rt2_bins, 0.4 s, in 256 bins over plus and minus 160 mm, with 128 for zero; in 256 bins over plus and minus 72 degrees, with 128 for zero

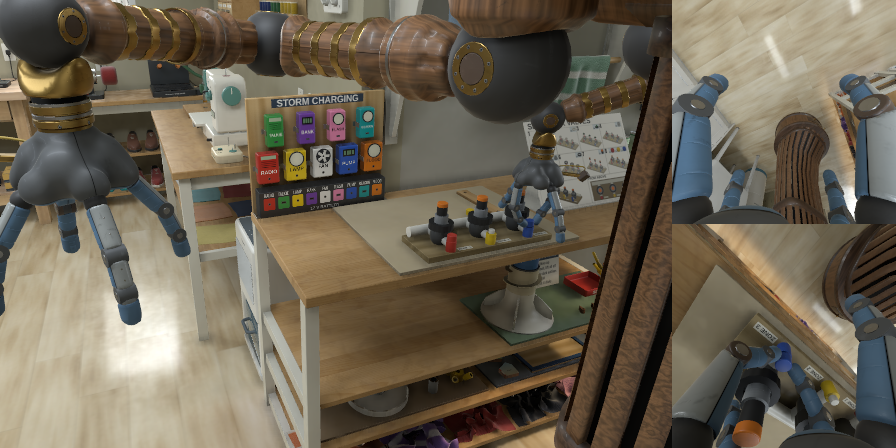R 383 -484 75, 0 0 -100, 36 93 0, 20, tips 0 -19 178, 116 0 177, 1 20 178, -124 0 174. L 376 624 327, -1 0 -100, 100 -1 -1, 195, tips 0 110 179, 110 0 179, 0 -110 179, -110 0 179. Camera -231 768 639, 68 -60 -41, -66 -75 0

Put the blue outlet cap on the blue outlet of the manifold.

0 128 128 128 128 128 128 224 128 121 131 128 128 128 129 136 131 134 128 132 128 128 128 128 128 128 0 128 128 128 128 128 128 128 128 128 128 128 128
